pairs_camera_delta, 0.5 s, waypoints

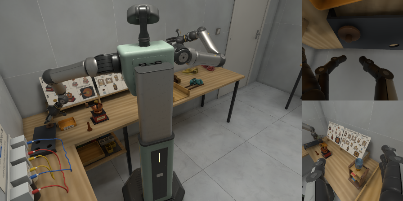R 140 -483 1605, -90 20 39, 22 -56 80, 126, tips 0 -75 145, 23 74 147, 0 74 147, -23 74 147. L -831 158 1479, -67 71 22, 27 51 -82, 29, tips 0 24 145, 23 -103 129, 0 -22 146, -23 -103 129. Base. Camera 997, -3 -85 -52

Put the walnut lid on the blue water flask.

R: position x=+0 y=+0 z=+1 rotation rx=-0.1 ry=+0.0 rz=+0.1 index index_x=+0 index_y=+0 index_z=+0 middle middle_x=+0 middle_y=+0 middle_z=+0 ring ring_x=+0 ring_y=+0 ring_z=+0 | L: position x=+4 y=+16 z=+28 rotation rx=-0.1 ry=+0.1 rz=+0.1 grip=+1 thumb thumb_x=+0 thumb_y=-1 thumb_z=+0 index index_x=+0 index_y=-1 index_z=+0 middle middle_x=+0 middle_y=+0 middle_z=+0 ring ring_x=+0 ring_y=+0 ring_z=-1 | base forward=+0 left=+0 turn_left=+0.0
